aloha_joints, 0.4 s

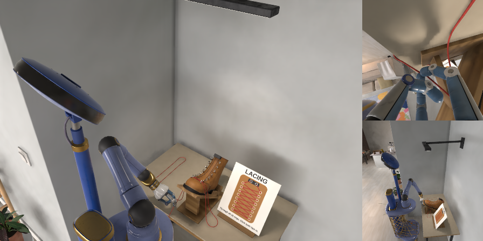R joints -76 61 -34 120 -19 37 105, 368 68 850, 20 -75 -63, 71 -33 62, 11, tips 0 27 98, 6 -1 135, -7 0 134. Torso joints 590. Base. Camera -470 -597 2174, 65 50 -57, 62 -78 2
[-1.319, 1.062, -0.592, 2.103, -0.323, 0.653, 1.831, 0.08, 0.000, 0.027, 0.098, 0.006, -0.001, 0.135, -0.007, 0.000, 0.134, 0.590, 0.000, 0.000, 0.000]

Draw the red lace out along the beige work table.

[-1.342, 1.014, -0.596, 2.094, -0.319, 0.713, 1.819, 0.05, 0.000, 0.028, 0.100, -0.003, -0.002, 0.128, 0.002, -0.001, 0.128, 0.590, 0.000, 0.000, 0.000]
